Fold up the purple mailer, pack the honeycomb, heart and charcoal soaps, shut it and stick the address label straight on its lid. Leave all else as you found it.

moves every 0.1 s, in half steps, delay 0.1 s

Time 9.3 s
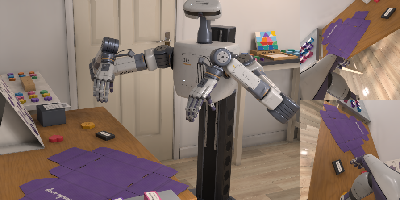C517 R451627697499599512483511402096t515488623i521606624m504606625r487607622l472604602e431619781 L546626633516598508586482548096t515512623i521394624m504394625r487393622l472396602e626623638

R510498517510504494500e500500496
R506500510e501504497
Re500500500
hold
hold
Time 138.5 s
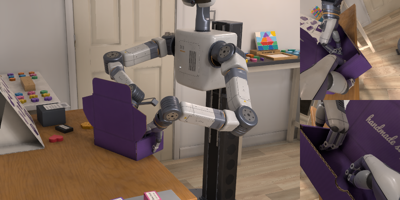C517 R472665652494598479469478407000t515555621i524548624m504543621r488551621l473553610e452604760 L500664631500600500573500431004t516458622i521439623m504439625r487440622l472439609e587637639

Rt502517489m500499500 Lt504471484
Rt501511493i496492496m500499500 Lt504470483i500513495m501513494r500505498
Rt500502499i497496498m500501500 Lt504468482i500514495m501514493l500501500
Rt499494503i497499499m500502501
Rt498487507i498503501m500504503 Lt504467480i500515494m501515493r501506498
Rt498485507i499503501m500505503
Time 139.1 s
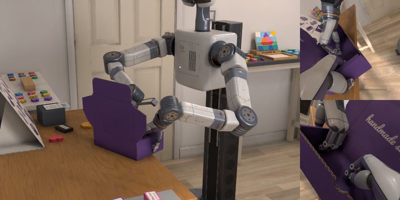C517 R472665652494598479469478407000t515562617i524546623m504545622r488551621l473553610e452604760 L500664631501600500572500431003t516458622i521439624m503440625r487440622l472440609e587637639

Rt498486507
Rt497486506i500502500
Rt497486506i501502500
Rt496481506i501504500m499506503
Rt496482506
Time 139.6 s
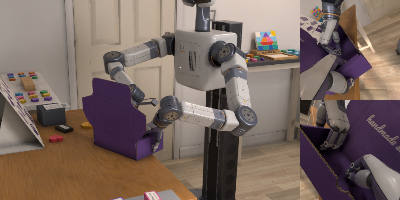C517 R472665652494598479469478407000t515560620i524548623m504545622r488551621l473553610e452604760 L500663631500600500572500431003t516458622i522439624m503440625r488440622l472440609e587637639

Rt496483505i501503501
Rt496485505i502503501
Rt495485505
Rt495487505i502502502m499505504 Lt504469483i498513495m502514493
Ri502502502 Lt502476488i499509497m502512494r500505498
Rt494485505i502503502m499506504 Lt501480491i499506498m502511495r500504498
Rt494484505i502504502 L499502498t501484494i500504499m501510496r500503499
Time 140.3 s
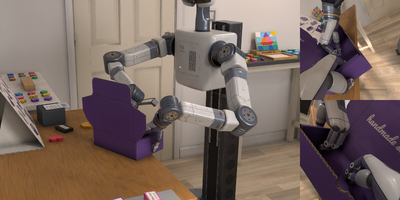C517 R472665652493598479469478407000t515558621i525548623m504544621r488551621l473553610e452604760 L499663631500600500572500431004t516458623i521439624m504440625r487440622l472440609e587637639

Rm499507503 L499506498t500486494i500503499m501509496
L499508498t500488495i500502499
Ri502504502 L499512498t500489496i500502500m500508497
L499516498t500490497i500501500r500502499
L499520498
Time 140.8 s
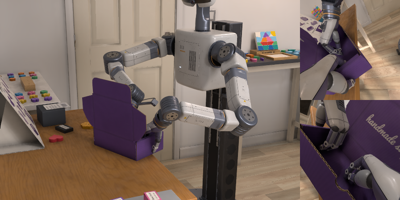C517 R472665652493598479469478407000t515557621i525549623m504545621r488551621l473553610e452604760 L499664631500600500573500431005t516459623i521439624m504440626r487440622l472440609e587637640

Rt493485504 Lt500491497m500507497
hold
Ri502503502 Li499500500r500501500
hold
hold
Ri503504501
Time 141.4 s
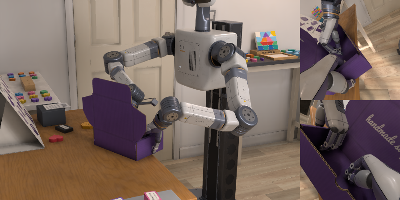C517 R472665653493597479469478408000t515556621i526548624m504544621r488551621l473553610e452604760 L499664631499600500573501431005t515460623i520439624m504441625r487440622l472440609e587637640

Li501500500m501506498
hold
Rt492486503
hold
Rm499507504
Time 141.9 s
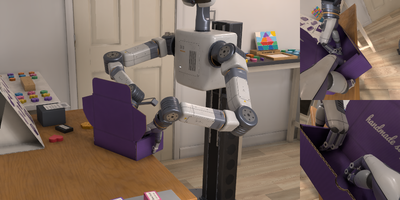C517 R472665653493597479469478408000t515555621i527549624m504544621r488551621l473553610e452604760 L499664631499600500573501431005t516460623i521438624m505441625r487440622l472440609e587637640

R500510500t493491502i501501501m499506504
R500484500e496478498 L501510497
R500452500504498500500i502501501m499507504r500501500e492454498 L501506497
R498416504507488500500t492482504i501508501m498515505r499509501l498508501e486428504
R499398514510478501500t492467505i501522502m498528505r499519501l497519501e482412513
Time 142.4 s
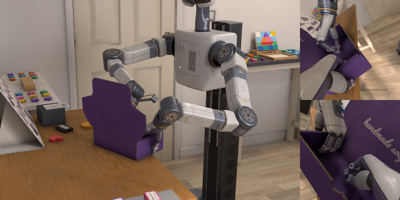C517 R472660653494598480470479407000t515554621i528550625m504544621r488551621l473554610e451601760 L499664631499600500573501431006t516460623i521438624m505440625r487440622l472440609e587637640

R493394528512472500500t492463504i501528501m497535505r500522500l499523500e480406529 Le500502500
R485404540513472499500t497471500i499521499m501519500r501520499e480412540
R465422557512472497500t502486499i498511499m502512499l501511499
R450448571512472497500t503494499i498504499r500506500l501507499 L496506498
R437468581512472497500t503498500i498501500l501504499 L480506486499502498500
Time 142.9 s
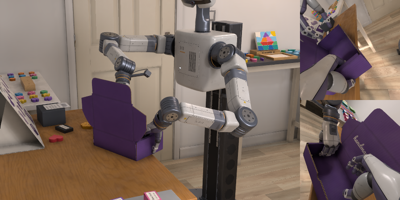C517 R468638663497599489492489401051t510514625i528580625m504579625r488579621l471580610e446581768 L499664631499600500573501431005t516460623i521438624m505440625r487440622l472440609e587638639

R432482584513472499500i497500500m500501500 L464506475
R432492584513472499500t502500500i497500500e480504578 L451506467499504498500
R437496576513474499500i497500500e485508568 L449506466
R459496548509482499500t502500500i498500500e492506540 L447506464500504500500
R484500519t501500500i498500500e498502515 L455506469
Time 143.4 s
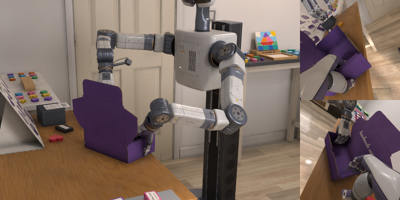C517 R453633683500600499514499401053t513513624i523581625m504581625r488580622l472583609e441579787 L490664624500600500571500429005t516460623i521438624m505441625r487441622l472440609e577635639

R500502500t501500500 L470506478500502500500t498490496i500502499m499505498r500502499
hold
hold
Rt501500500i499500500
Lt499491497i500501500r501501500
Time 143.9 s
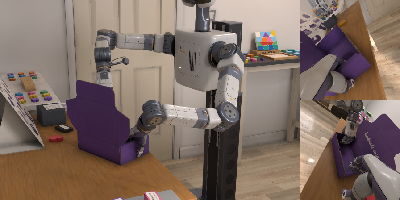C517 R452633684500600500516500401053t514513624i522581625m504581625r488580622l472583609e440579789 L485664621500600500570500428005t515459623i521438624m504441625r487441621l472440609e568632638

L501504497t500496499m500503499
L501500497t500501500i500499500m500499500r499500500
L501498497t500502500i500498500m500498500r499498500l500497500
Lt500502500i500498500m500498500r500497500
L500476500i500498500
L501440502i500501500
